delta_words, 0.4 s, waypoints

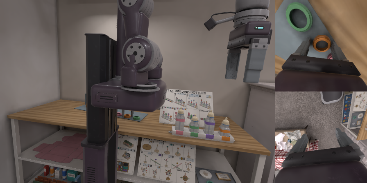R 268 14 390, 0 100 0, 17 0 99, 94. L -65 435 1238, 0 100 -1, -94 0 -35, 70. Base. Camera 455, 1 17 98, 100 -5 0

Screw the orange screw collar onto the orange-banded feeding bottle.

R right 0 tipaway 0 L right 0 tipaway 0 close 40 B501500500
